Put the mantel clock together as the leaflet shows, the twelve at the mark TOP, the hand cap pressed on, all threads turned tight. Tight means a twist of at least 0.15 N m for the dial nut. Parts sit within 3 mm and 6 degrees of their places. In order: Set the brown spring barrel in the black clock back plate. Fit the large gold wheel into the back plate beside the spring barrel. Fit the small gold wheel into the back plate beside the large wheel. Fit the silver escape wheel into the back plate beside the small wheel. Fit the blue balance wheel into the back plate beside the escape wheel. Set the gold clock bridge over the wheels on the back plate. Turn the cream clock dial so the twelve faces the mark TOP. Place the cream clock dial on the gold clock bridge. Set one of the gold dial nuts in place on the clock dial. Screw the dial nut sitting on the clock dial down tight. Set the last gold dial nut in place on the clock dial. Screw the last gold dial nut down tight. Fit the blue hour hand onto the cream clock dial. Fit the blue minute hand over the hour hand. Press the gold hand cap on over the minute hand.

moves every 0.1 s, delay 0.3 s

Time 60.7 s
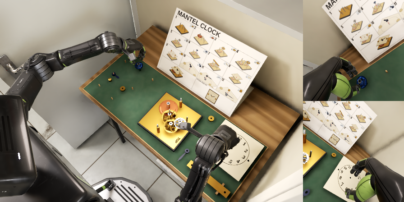C560 R540717327500600499568501573042t515518624i524575625m506575625r490540566l479539560e500724264 L464727435500600501432501426026t515473624i524432625m506432625r490460566l478461559e373688398

L500512499t500499500i500501500m500501500r500500501l500500501
L500513499t500496499i500503499m500503499r500500499l501500500
L500511499t500498501i500505500m500504500r500500501l501500501
L500507499i500504500m500504500
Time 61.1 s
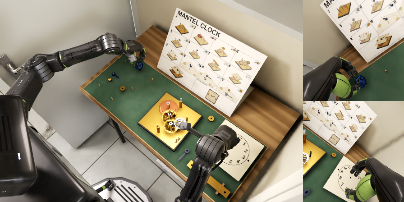C560 R540717327500600499568501573042t515518624i524575625m506575625r490540566l479539560e500724264 L464730435500600501432501426021t515470624i524434625m506434625r490460565l478461559e373690398

L500503499t500498501i500503501m500504501
Lt500496500i500504500m500504500
L499499499t500495500i500505500m500505500
Lt500495500i500506500m500505500
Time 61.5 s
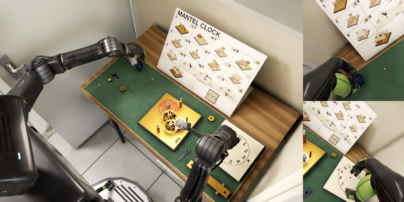C560 R540717327500600499568501573042t515518624i524575625m506575625r490540566l479539560e500724264 L464734435500600501432501426014t515468625i524438625m506439625r490460566l479461560e373691397

Lt499500500i500505500m501500500
hold
Lt500493498i499501499m500504498r500500499
Lt501488497i499502499m499507498r500500497l500500498
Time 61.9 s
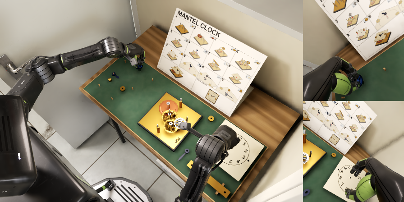C560 R540717327500600499568501573042t515518624i524575625m506575625r490540566l479539560e500724264 L464734435500600501432501426007t515465625i524444626m506442626r490460566l479461560e373691397

Lm499506498
L500496498t501491497r500500497l501500497
L500492498m500506497r500500497
L500484499i499503498m500507497r500500497l501499497
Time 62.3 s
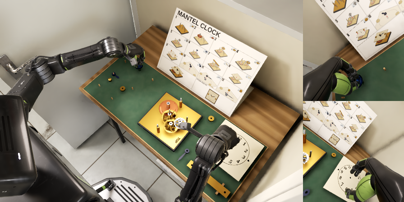C560 R540717327500600499568501573042t515518624i524575625m506575625r490540566l479539560e500724264 L464734435500600501432501426005t516463625i524444626m506442626r490460564l479461558e373691397

L499478499i499504498r500500497
L499479498t500491497r500500497l500500498
L500485499t500489497r500499497l500500498
L500492499t500488496m499507497l500500498
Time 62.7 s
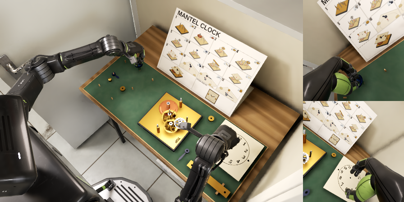C560 R540717327500600499568501573042t515518624i524575625m506575625r490540566l479539560e500724264 L464728435500600501432501426005t516464624i523445625m506442626r490460561l479460555e373689398

L500496499i499504499r500499498l500499498
hold
Lr500499499l500499499
L500498498
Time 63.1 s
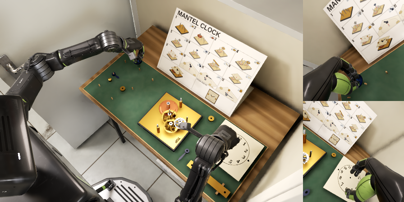C560 R540717327500600499568501573042t515518624i524575625m506575625r490540566l479539560e500724264 L464725435500600501432501426004t516463624i524444625m506442626r490459558l479460552e374688398

L504497492500502500500
L510496484500505500500t499490496r499499499l500499499
L519495473500509500500
L527494462500513500500
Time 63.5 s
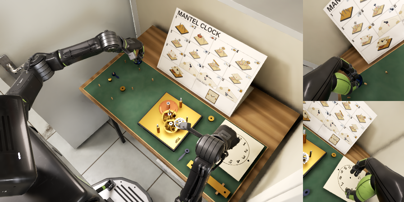C560 R539717327500600499568501573042t515518624i524575625m506575625r490540566l479539560e500724264 L465724434500600501431501427004t516463624i524444625m506442626r490458557l478459551e374688398

L531493456500515500500e520500499
L531493455500515500500e523499499
L531492456500515500500e525499498
L531492455500516500500
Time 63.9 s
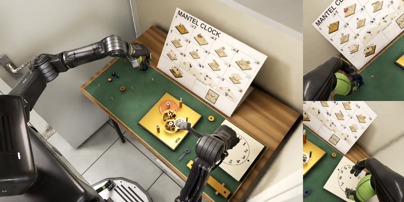C560 R540717327500600499568501573042t515518624i524575625m506575625r490540566l479539560e500724264 L475723419500600501420500440004t516463624i523444625m506442626r490458556l478458551e380689398

L531492454500516499500
L530493455500515499500t498490497m500508496r500499500
L531493455500515500500
L531492456500515500500
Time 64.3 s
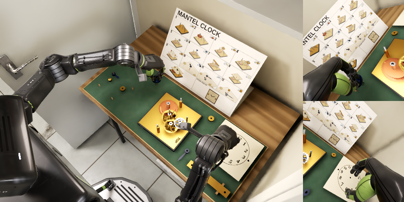C560 R540717327500600499568501573042t515518624i524575625m506575625r490540566l479539560e500724264 L489720400501600501408501460004t516463624i523444625m506442626r490458556l478458551e392689396

L531493456499515500500
L531494455499515500500
L530495457500515499500
L527496460500514499500
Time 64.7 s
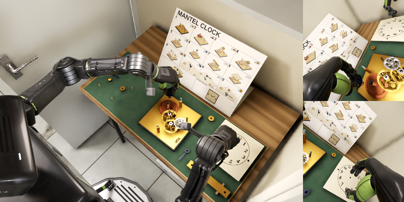C560 R540717327500600499568501573042t515518624i524575625m506575625r490540566l479539560e500724264 L503717381500600500402500482004t515463624i523445625m506443625r490457556l478458551e406688391

L520497469500511499500e522494488
L513497480500507499500
L505498491
hold
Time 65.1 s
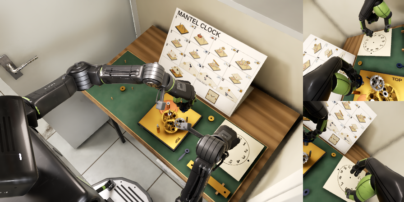C560 R540717327500600499568501573042t515518624i524575625m506575625r490540566l479539560e500724264 L515716364501600500400501502004t515463624i523445625m506443625r490457556l478458551e419687385

hold
hold
hold
hold
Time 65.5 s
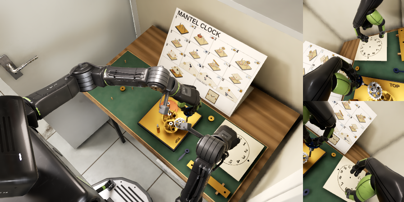C560 R540717327500600499568501573042t515518624i524575625m506575625r490540566l479539560e500724264 L516716362501600500400501505004t515463624i523445625m506443625r490457556l478458551e421686384

L498499500
L497499501
hold
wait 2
L499502499
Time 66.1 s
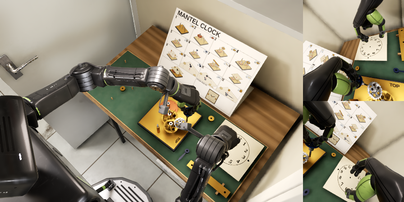C560 R540717327500600499568501573042t515518624i524575625m506575625r490540566l479539560e500724264 L516716362501600500400501504004t515463624i523445625m506443625r490457556l478458551e420686384

L499506498
L498509499
L498507500
L498504500
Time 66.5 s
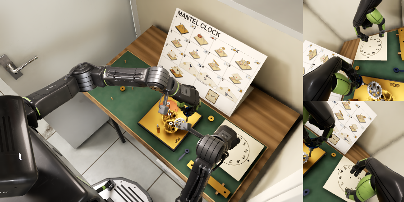C560 R540717327500600499568501573042t515518624i524575625m506575625r490540566l479539560e500724264 L516718362501600500400501504004t515463624i523445625m506443625r490457556l478458551e420687384

hold
hold
hold
L498503500
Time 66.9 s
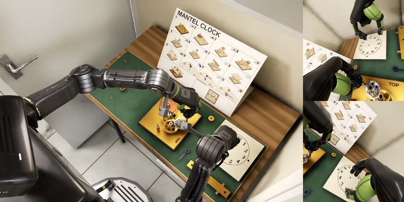C560 R540717327500600499568501573042t515518624i524575625m506575625r490540566l479539560e500724264 L516720362501600500400501504004t515463624i523445625m506443625r490457556l478458551e420688383

L498509500
L498516500
L498519499t499492498i500503499m500506498
L497515499t500497499i500501499m500502499
L498509499t500501500i500499500m500499500
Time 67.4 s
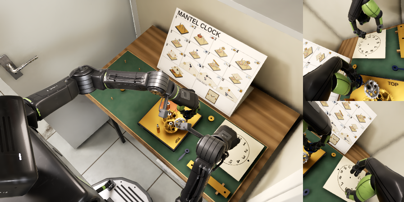C560 R540717327500600499568501573042t515518624i524575625m506575625r490540566l479539560e500724264 L516724362501600500400501504004t515463624i523445625m506443625r490457556l478458551e419690383

L498503500t500503500i500496501m500497500
Lt500505500i500494501m500495500
Lt500508500i500491500m500492500r500502503l500502504
L499499500t500505500m500495500r500501503l500501503
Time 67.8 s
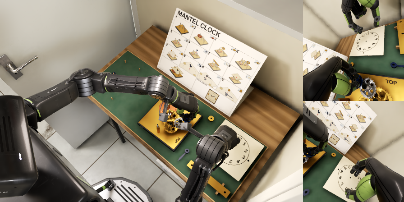C560 R540717327500600499568501573042t515518624i524575625m506575625r490540566l479539560e500724264 L516729361501600500400501504008t515465625i524443625m506441626r490457556l478458551e418693382

Lr500502507l501502505
Lr500500504l501501503
R498499499 L498497500t500503500i500497500m500497500r500500504
R496503493 L498488500r500500502l500500502
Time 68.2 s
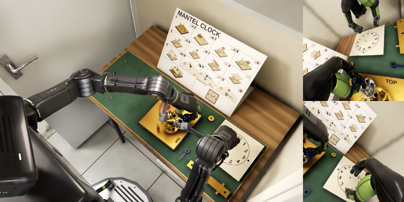C560 R540717327500600499568501573042t515518624i524575625m506575625r490540566l479539560e500724264 L516730362501600500400501504022t515472624i524435625m506434626r490459560l478460554e418693382

R493510486 L495478503500499500500r500500502
R489519475 L484470511500496500500r500500502l500500502
R486526465 L472468520500492500500
R483530460 L463476527500488500500r500501501l501500501
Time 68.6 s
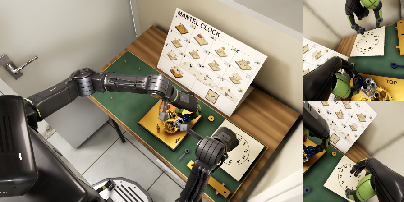C560 R539720324500600499568501573042t515518624i524575625m506575625r490540566l479539560e498726261 L515725362501600500400501504028t515474624i524432625m506431626r490459564l478461557e418691383

R483529462501499500500 L458487531500486500500l501500501
R487522471 L455496534500486501500e459499518
R491514481500500500500 L454499535500486501500
R496506492 L455501535499486500500
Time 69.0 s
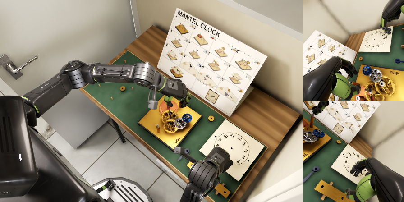C560 R532732309500600500568500574042t515518624i524575625m506575625r490540566l479539560e486733243 L501715373502600501401502488028t515474624i524432625m506431626r490460566l479461559e406689391

R498502498 L455501534500485500500
L455500534500485501500
L456499533500486501500
L455499533500486501500
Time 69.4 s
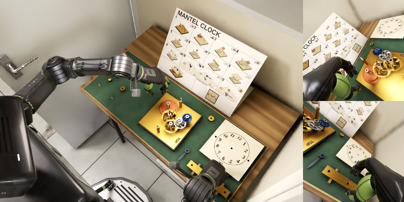C560 R530736304500600500568500574042t515518624i524575625m506575625r490540566l479539560e481734237 L482716388501600501406502467028t515475624i524432625m506431626r490460566l479461559e386689397

L455500533500486500500
L456500534500486500500e458490499
L456500534500485501500e460487498
L457499532500486501500
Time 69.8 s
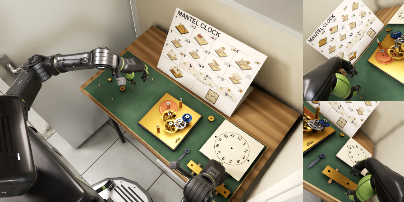C560 R530736304500600500568500574042t515518624i524575625m506575625r490540566l479539560e481734237 L463716403501600501415501448028t515475624i524432625m506431626r490460566l479461559e368688398

R500499499 L458500530500487500500
L468499523500490500500
L480499515500493500500
L491499507
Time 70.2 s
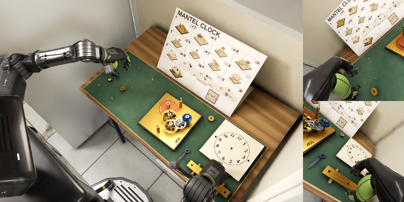C560 R530736304500600500568500574042t515518624i524575625m506575625r490540566l479539560e481734237 L445716417501600501427501431028t515475624i524432625m506431626r490460566l479461559e351682396

hold
hold
hold
hold
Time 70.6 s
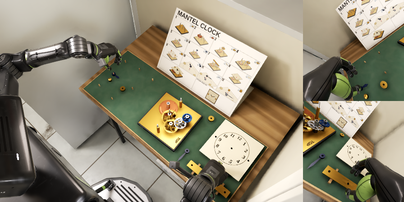C560 R530736304500600500568500574042t515518624i524575625m506575625r490540566l479539560e481734237 L439716422501600500432501427028t515475624i524432625m506431626r490460566l479461559e346681395

hold
hold
R500500498 L501499498
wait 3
R501504499t500503500i500499500m500499500
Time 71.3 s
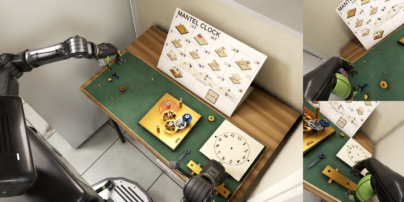C560 R530736304500600500568500574042t515518624i524575625m506575625r490540566l479539560e481734237 L440716421501600501432501427028t515475624i524432625m506431626r490460566l479461559e347681395

R501509498t500508500i500497500m500497500r500500498l500500498
R501513498t500502500i500499500m500499500r500500499l501500500
R501513498t500505500i500497500m500497500r500500498l500500499
R501511498i500496500m500496500r500500501l500500501
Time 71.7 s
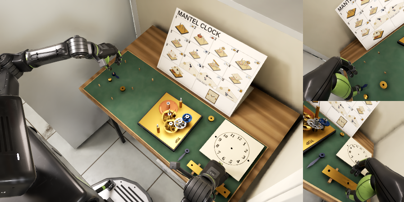C560 R530738304500600500568500574038t515521624i524574625m506574625r490540566l478539559e480734236 L440716421501600501432501427028t515475624i524432625m506431626r490460566l479461559e347681395

R500508498i500496500m500496500
R500504499t500503500i500496500m500496500
Rt500503500i500496500m500496500
Rt500499500i500496500m500496500
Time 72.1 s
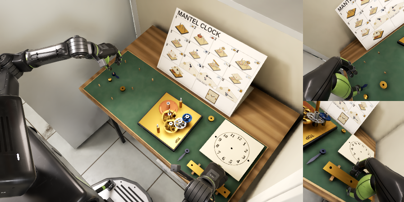C560 R531743303500600500568500574029t515526624i524570625m506570625r490540566l478539559e477735234 L440716421501600501432501427028t515475624i524432625m506431626r490460566l479461559e347681395

Rt500503499i500499500m500500499
Rt500508498i499498499m500499499r500500497l501500497
hold
Rt501508498i500497499m500497499r500500497
Rm500496499r500500497l501500498
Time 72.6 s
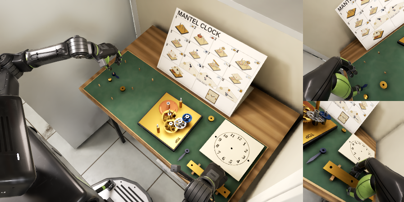C560 R531744303500600500568500574026t515527624i524567625m506568625r490540565l479539559e477735234 L440716421501600501432501427028t515475624i524432625m506431626r490460566l479461559e347681395

Rl501501498
R500496499r500500497l500500498
R499492499r500500497l500500498
R500484499
R500478499t500506499r500501498l500501498
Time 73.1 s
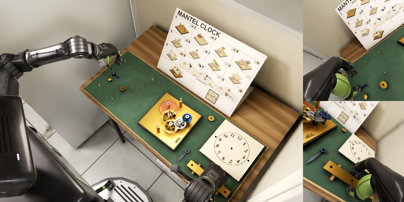C560 R531744303500600500568500574025t515528624i524567625m506568625r490540561l479540555e477735234 L440716421501600501432501427028t515475624i524432625m506431626r490460566l479461559e347681395

R500480499
R499486499
R500492499t500507498i499496499r500501498l500501499
R500497499
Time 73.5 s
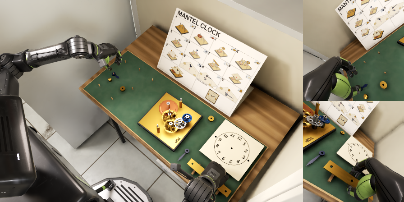C560 R531737303500600500568500574025t515528624i524567625m506567625r490540558l479540553e481734236 L440716421501600501432501427028t515475624i524432625m506431626r490460566l479461559e347681395

hold
Rr499502499
R499498501500499500500
R496496507500494500500
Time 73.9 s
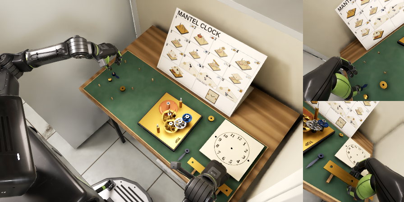C560 R531735303500600500568500574025t515528624i524567625m506567625r490541556l478541551e482733237 L440716421501600501432501427028t515475624i524432625m506431626r490460566l479461559e347681395

R492493514500488500500
R485490525500481500500
R480487535500474500500e519495523
R478485540500470500500e521493529
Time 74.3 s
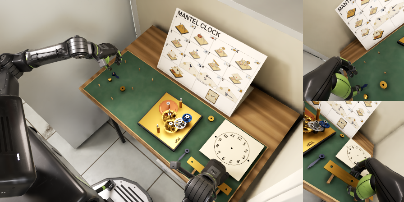C560 R530734305500600500563500578025t515528624i523567625m506567625r490543556l478541551e484733238 L440716421501600501432501427028t515475624i524432625m506431626r490460566l479461559e347681395

R478485540501469500500e521490531
R478485540501469500500e521488533
R477485539500469501500e521486535
R477484539500469501500e526480531
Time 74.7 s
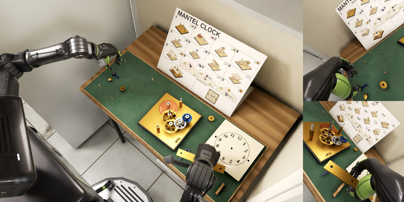C560 R522729321501600499529500596025t515528624i523567625m506567625r490543556l478541551e493730249 L440716421501600501432501427028t515475624i524432625m506431626r490460566l479461559e347681395

R478484540501469500500e523478533
R478485540501470500500e517477538
R477485540501470501500e517473538
R478487539501470501500e513472539
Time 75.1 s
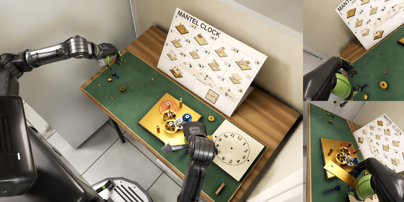C560 R512723338500600499483501599025t515528624i523567625m506567625r490543556l478541551e503722263 L440716421501600501432501427028t515475624i524432625m506431626r490460566l479461559e347681395

R479490538501470500500e505473542
R481496533501474500500e502476535
R485501525501480500500e503480524
R492502512501489501500e502488512
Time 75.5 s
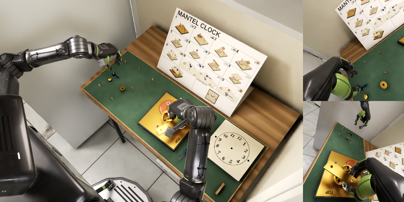C560 R503718356500600499442500581025t515528624i523567625m506567625r490543556l478541551e508710281 L440716421501600501432501427028t515475624i524432625m506431626r490460566l479461559e347681395

hold
R501498498
hold
hold
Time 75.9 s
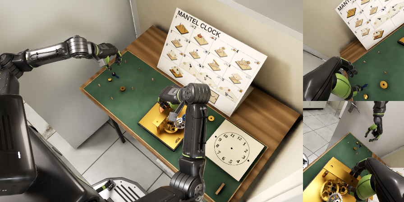C560 R498719365500600500423500564025t515528624i523567625m506567625r490543556l478541551e509705287 L439716422501600500432501427028t515475624i524432625m506431626r490460566l479461559e347681395

R500502499
R500506499e503500497
R500507498e505499495
R500506498e505498495
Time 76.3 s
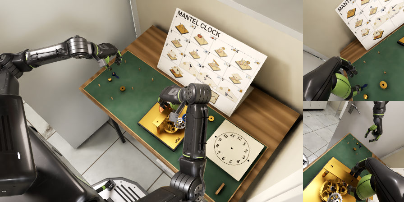C560 R498719365499600500424499565025t515528624i523567625m506567625r490543556l478541551e509705287 L440716421501600501432501427028t515475624i524432625m506431626r490460566l479461559e347681395

hold
R500500498
hold
hold
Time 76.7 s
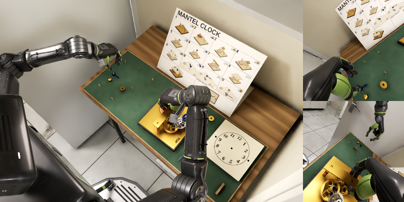C560 R498722365499600500424499565025t515528624i523567625m506567625r490543556l478541551e511705285 L440716421501600501432501427028t515475624i524432625m506431626r490460566l479461559e347681395

R500502499
R500506499t501507499m500496499
R499509499
R499510498
R500511498
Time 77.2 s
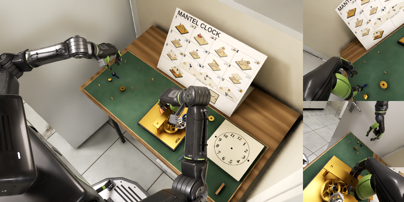C560 R498723365499600500424499565025t515528624i523567625m506567625r490543556l478541551e510705284 L439716421501600501432501427028t515475624i524432625m506431626r490460566l479461559e347681395

R500509498
R500505499
hold
hold
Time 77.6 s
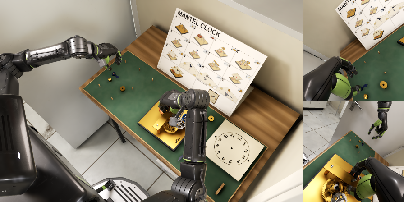C560 R498728365499600500424499565025t516528624i523567625m506567625r490543556l478541551e509707283 L439716421501600501432501427028t515475624i524432625m506431626r490460566l479461559e347681395

hold
Lt504498500i500495501
Lt528487498i502477500m501488503r500501505l500500501
Lt547467485i503450491m500458502r498491535l500501513
Lt545449469i502442479m499431487r494449554l492480540
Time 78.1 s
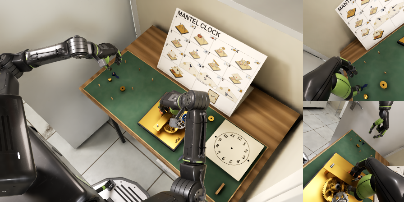C560 R498729365499600500424499565025t516528624i523567625m506567625r490543556l478541551e509707283 L439716421501600501432501427028t515474624i524432625m506431626r490460566l479461559e347681395

Lt519442458i501456477m498436476r493405530l481438537
Lt495453463i500476481m498462476r494413498l480419508
Lt490475479i500489489r499453482l489444489
Lt494493495i499498499m500497497l498480488
